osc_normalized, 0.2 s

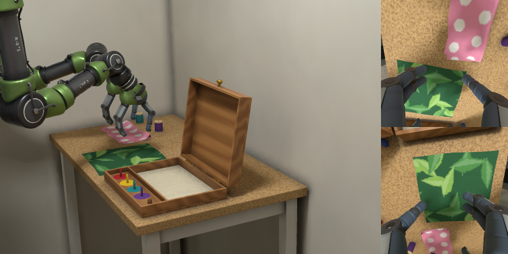R 475 -69 102, 1 1 -100, -100 4 -1, 69, tips 0 -44 146, 12 43 147, -12 43 146. L 484 89 103, 0 1 -100, 100 3 0, 69, tips 0 44 146, 12 -42 146, -12 -43 146. Base. Camera -207 -1910 674, 41 87 -28, 90 -44 -4

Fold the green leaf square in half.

[-0.114, -0.183, -0.001, 0.000, 0.002, -0.021, -0.11, 0.000, 0.000, 0.000, 0.000, 0.000, 0.000, 0.000, 0.000, 0.000, -0.110, -0.171, 0.002, -0.006, -0.003, -0.064, -0.10, 0.000, 0.000, 0.000, 0.000, 0.000, 0.000, 0.000, 0.000, 0.000, 0.000, 0.000, 0.000]
